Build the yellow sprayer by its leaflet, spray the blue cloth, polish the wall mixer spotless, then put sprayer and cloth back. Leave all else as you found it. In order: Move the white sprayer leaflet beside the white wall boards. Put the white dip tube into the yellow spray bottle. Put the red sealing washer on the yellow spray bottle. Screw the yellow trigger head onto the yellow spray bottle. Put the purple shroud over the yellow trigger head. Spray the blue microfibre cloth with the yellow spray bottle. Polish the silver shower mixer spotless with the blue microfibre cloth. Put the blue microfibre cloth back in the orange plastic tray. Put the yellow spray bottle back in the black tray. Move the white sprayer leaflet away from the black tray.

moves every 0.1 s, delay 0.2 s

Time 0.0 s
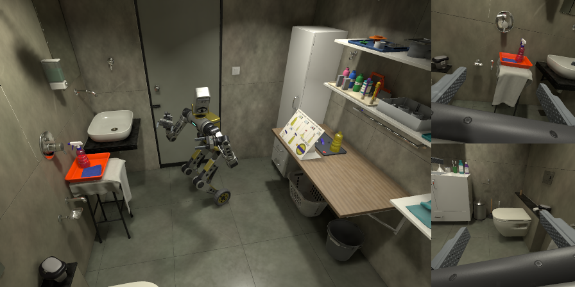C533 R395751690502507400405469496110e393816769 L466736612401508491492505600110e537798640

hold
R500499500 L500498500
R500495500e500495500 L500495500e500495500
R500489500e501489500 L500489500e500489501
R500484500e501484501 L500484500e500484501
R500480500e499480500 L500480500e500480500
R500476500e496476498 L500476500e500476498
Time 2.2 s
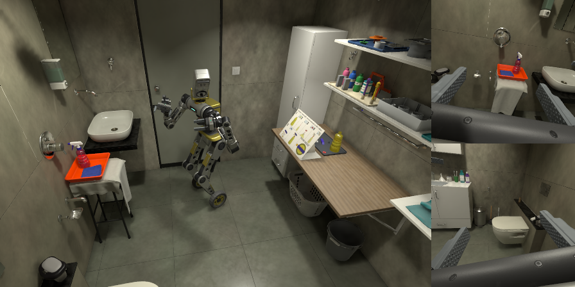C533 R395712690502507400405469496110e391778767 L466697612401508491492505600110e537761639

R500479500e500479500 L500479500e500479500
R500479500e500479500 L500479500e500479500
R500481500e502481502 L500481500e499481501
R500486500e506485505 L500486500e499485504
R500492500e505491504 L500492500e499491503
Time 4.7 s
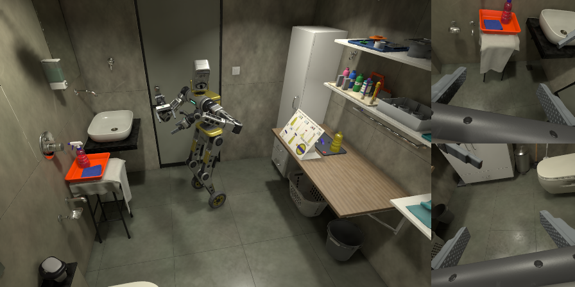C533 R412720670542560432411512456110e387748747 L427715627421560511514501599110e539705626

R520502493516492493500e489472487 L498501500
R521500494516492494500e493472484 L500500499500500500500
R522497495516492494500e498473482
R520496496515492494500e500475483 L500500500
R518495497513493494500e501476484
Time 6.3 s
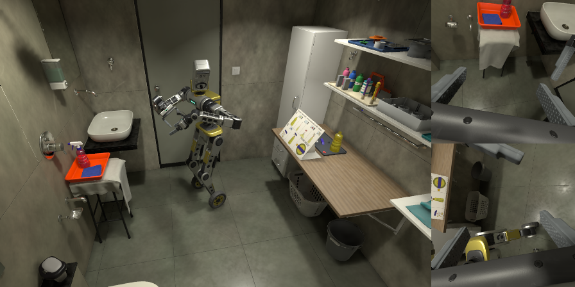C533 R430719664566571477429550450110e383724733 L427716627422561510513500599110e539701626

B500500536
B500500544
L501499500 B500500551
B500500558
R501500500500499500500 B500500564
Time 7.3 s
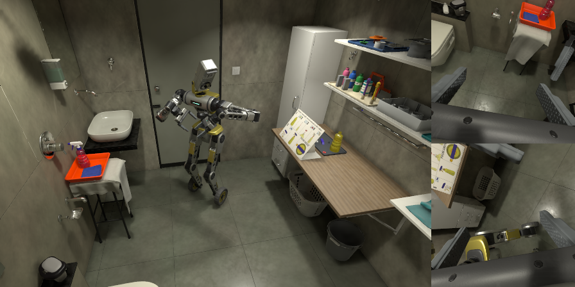C533 R462719652570571504454550427110e392724700 L473716615423561481476500597110e575701654

L500500500 B500500584
B500500584
R501500500 B500500583
B500500581
B501500579
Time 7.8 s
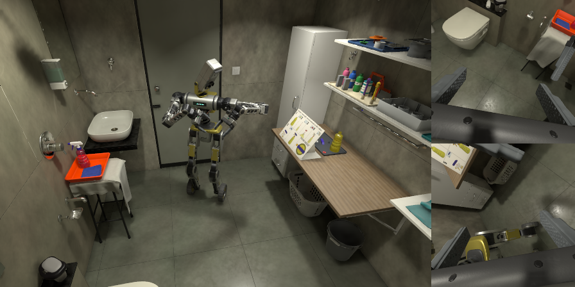C533 R494719652565571527481550416110e413724672 L516716621435561456444500583110e601702695

B501500576
B500500572
B500500567
R499499500 B500500562
B500500556
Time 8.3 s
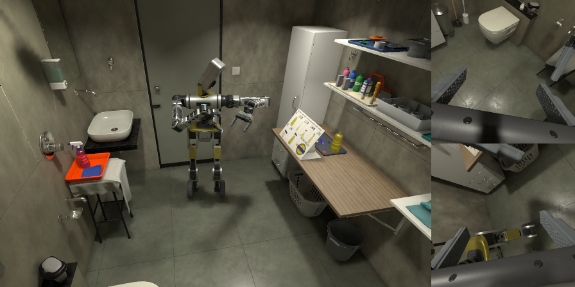C533 R516719658556571543503550413110e431724659 L546716634448561441425500566110e608702724

L499500499 B500500549
B500500541
B500500534
B500500526
L499500500 B500500517
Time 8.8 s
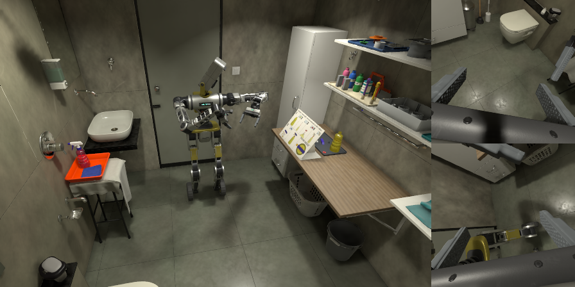C533 R532719667546571553520550416110e451724650 L565716650461561431413500550110e609701753

R499500499500501500500 L499500499500501500500 B500500509
L499500499 B502500504
B506500506
B512500513
B519500521
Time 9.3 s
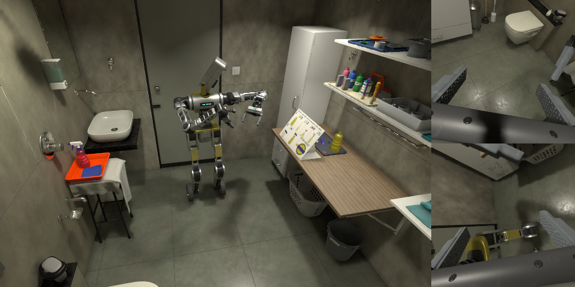C533 R535719668545571554522550416110e454724648 L569716652463561430412500547110e609701758

R501501500 B525501528
B531501535
L501500500 B536501541
B541502547
L501500500 B546502553
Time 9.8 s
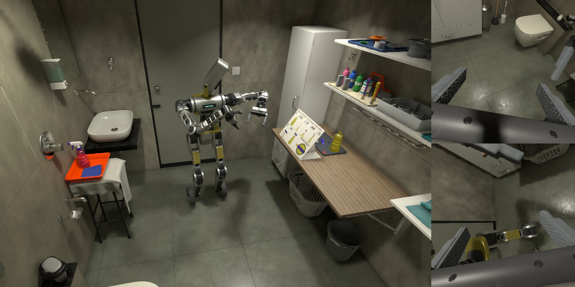C533 R547719661538571559531550419110e469724632 L583716649471561426407500537110e610701759

R501500500 B551503558
B556503563
B559504567
B563504571
R501500501500499500500 B566505575
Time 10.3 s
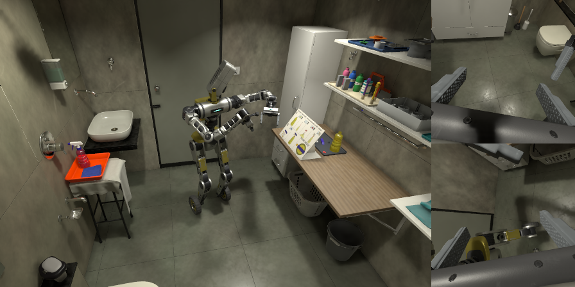C533 R573719652524571566548550428110e504724607 L611716649488561422401500515110e613701761

B569505578
B570505581
R500500500 L500501501 B572505582
L500500501500499500500 B574506584
B575506584
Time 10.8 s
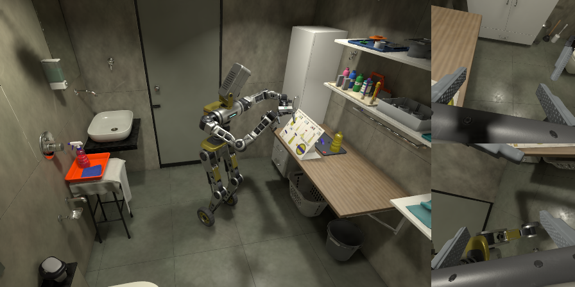C533 R609719650503571570568550446110e556724586 L646716657511561422401500486110e616702765

B574506585
B573506584
B573506583
B572505581
B570505580
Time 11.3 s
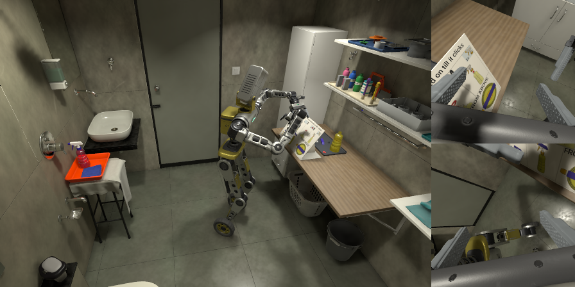C533 R648719658482571568581550470110e617724582 L680716677535561429411500455110e618702771

B567505577
B564504573
B561504569
B558503566
B553503561
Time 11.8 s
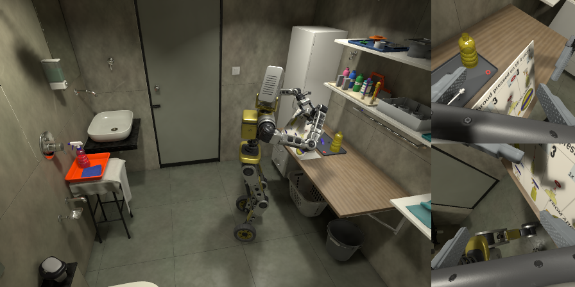C533 R678719676463571560586550494110e670724594 L705716703554561442427500432110e618702776

B548502555
L499500499 B544502550
B539502544
B533501538
L500500500 B527501531
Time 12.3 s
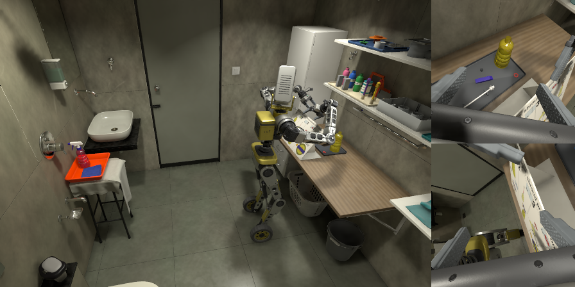C533 R696719694452571551586550511110e705724611 L717716725564561454442500419110e618702779

B522500525
R500500499 B516500518
R500500499500501500500 L500500499500501500500 B510500511
hold
hold
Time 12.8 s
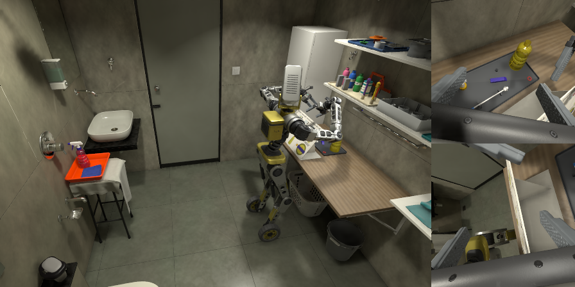C533 R703719702448571547585550518110e718724620 L721716735568561459448500414110e617701781

hold
Re504493494
Re509483486
Re511475482
Re510472480
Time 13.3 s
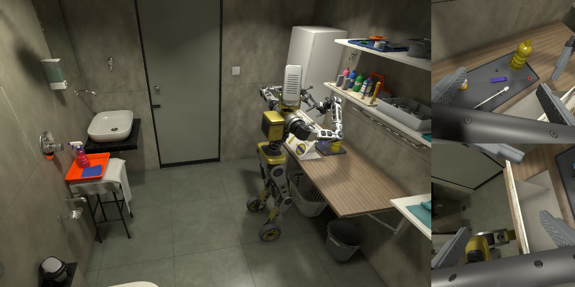C533 R702719702448571547585550518110e720721618 L720716735568561459448500415110e617701781

Re508471483
Re506471485
Re505469486
Re502471488
Re501481493
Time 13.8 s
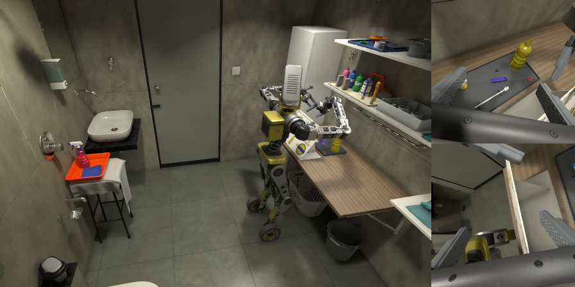C533 R702719702448571547585550518110e723709610 L720716735568561459448500415110e617701781

hold
hold
hold
hold
R502506501500500500460
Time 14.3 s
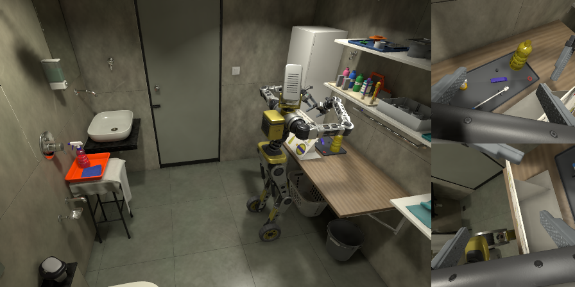C533 R702719702448571547585550518110e724700607 L720716735568561459448500415110e617700781

R505513502500501500460
R506521503500501500460
R505525505500501500470
R498523508
R493518510
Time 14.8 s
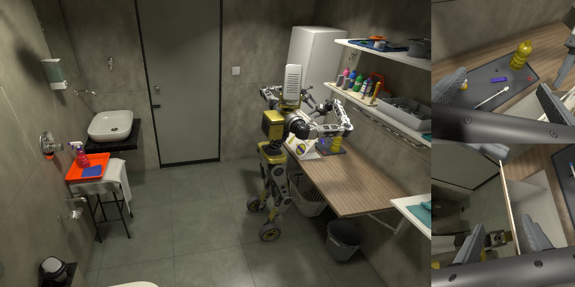C533 R705727703449571548585550517040e724705607 L720716735568561459448500415110e617700781

R490516510
R490514509
R491511507
R494508505
R497504503
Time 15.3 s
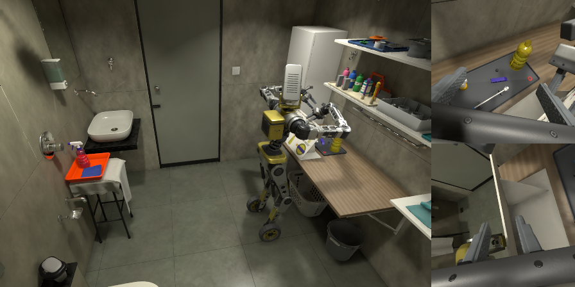C533 R700735708449571548585550516040e723708610 L720716735568561459448500415110e617700781

hold
hold
hold
R500499500500500500460
hold
R500500500
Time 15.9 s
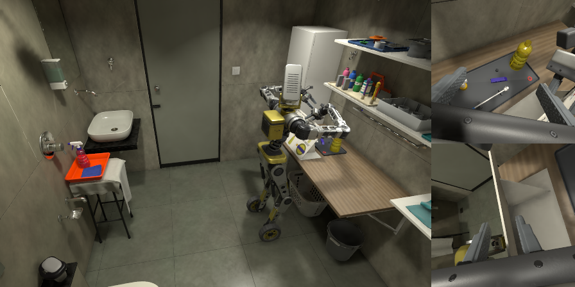C533 R699736709449571548585550516031e723709611 L720716735568561459448500415110e617700781

hold
R500498500
R500495500
R500491497
R501489491500501501500
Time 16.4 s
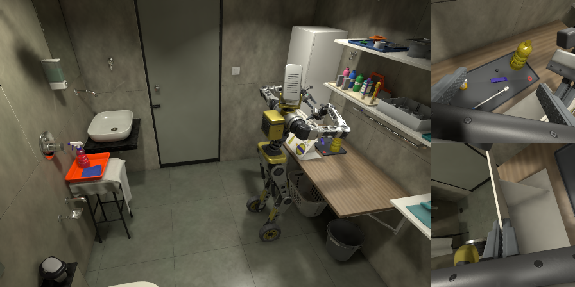C533 R699736709449571548585550516003e723709611 L720716735568561459448500415110e617700781

R503489480500502501500
R504491468500502501500
R505495458500503501500
R505498452500503501500
R505499449500503501500
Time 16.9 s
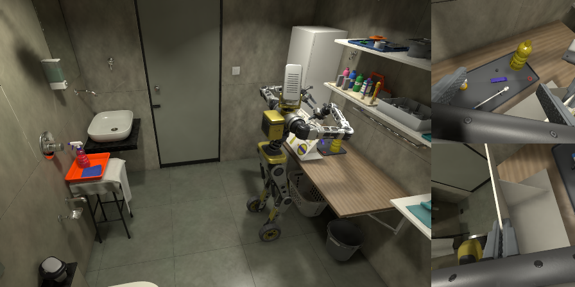C533 R701731696451571550586550513003e724708598 L720716735568561459448500415110e617701781

R505499448499503501500
R505500448499504501500
R505500448500504501500
R506499448500503501500
R506500448499503500500
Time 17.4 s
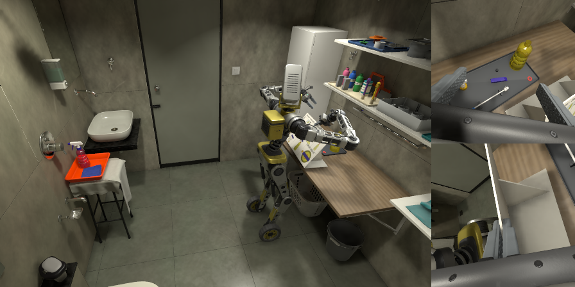C533 R704731669454571554586550507003e718710570 L720716735568561459448500415110e617701781

R506500448499504500500e471495453
R506500448500504501500
R506499448500503501500
R506499448500503501500
R507499449500504501500
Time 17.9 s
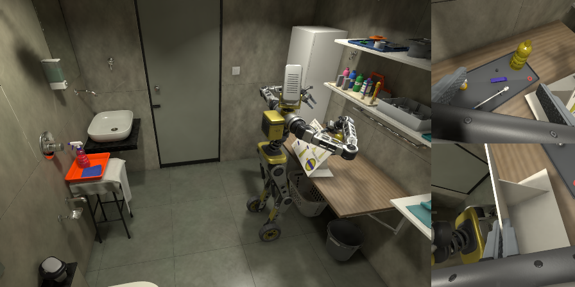C533 R707731644458571557587550502003e706709549 L720716735568561459448500415110e617701781

R510500451500505501500
R517500455499506500500
R527500461499509500500
R536499468500511501500 L500500501
R544500473500513501500 L500500500
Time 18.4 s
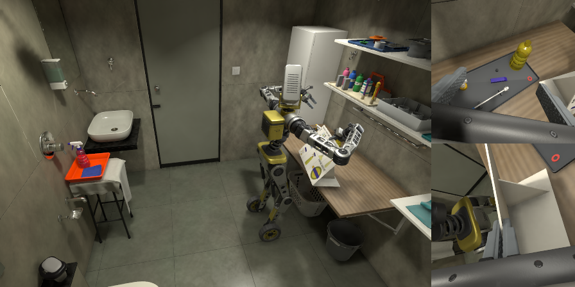C533 R715731616465571561586549492003e685706532 L720716735568561459448500415110e617701781

R548500475500514501500
R549500476500515500500e508498504
R549500476500515500500
R550499476500515500500
R549500477500514500500
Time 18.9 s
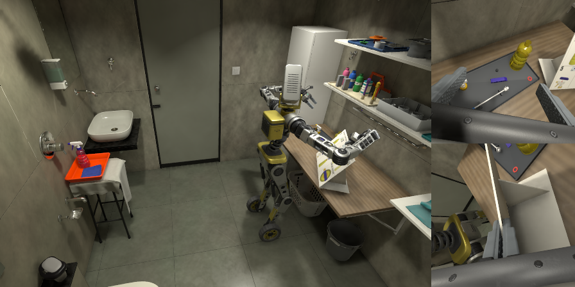C533 R739731602481571568581550470003e686706533 L720716735568561459448500415110e617700781

R546501478500514500500
R538503481500512500500
R528505487500508500500
R517507493500505501500
R508509498 L500500501
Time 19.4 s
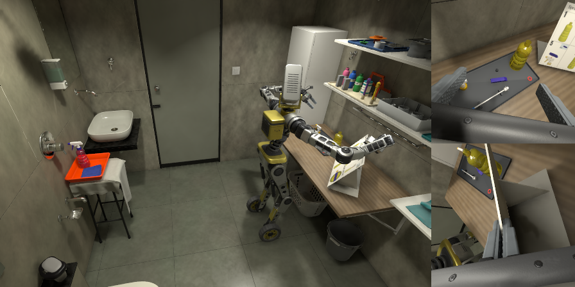C533 R760732591496571570573550453003e693707537 L720716735568561459448500415110e617700781

R502509499
R500506500 L500500500
R499503500
hold
hold
